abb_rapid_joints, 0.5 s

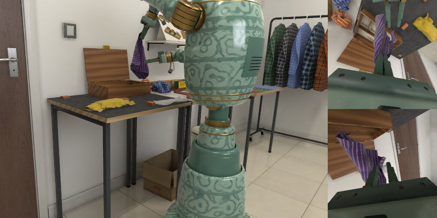R joints 27 23 -40 117 31 -46 26, 517 -7 1030, 73 65 -22, -67 74 0, 24. L joints 123 -1 -107 70 128 -102 122, 563 -11 1174, 39 16 -91, -38 92 0, 2. Torso joints 359. Base. Camera -597 1108 1094, 64 -74 -22, -75 -66 4
T_ROB_R: MoveAbsJ [27.3,22.5,-40.2,117.4,31.3,-46.3,25.8], vmax, fine, tool0;
T_ROB_R: g_MoveTo 23.8;
T_ROB_L: MoveAbsJ [123.3,-1.2,-106.8,69.5,128.2,-101.6,121.6], vmax, fine, tool0;
T_ROB_L: g_MoveTo 1.8;
Set_torso [358.7];
Set_base [0.0,0.0,0.0];

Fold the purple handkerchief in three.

T_ROB_R: MoveAbsJ [24.8,21.2,-41.0,116.2,28.0,-43.8,24.6], vmax, fine, tool0;
T_ROB_R: g_MoveTo 27.8;
T_ROB_L: MoveAbsJ [123.3,-1.2,-106.8,69.5,128.2,-101.6,121.7], vmax, fine, tool0;
T_ROB_L: g_MoveTo 3.0;
Set_base [0.0,-0.1,0.0];
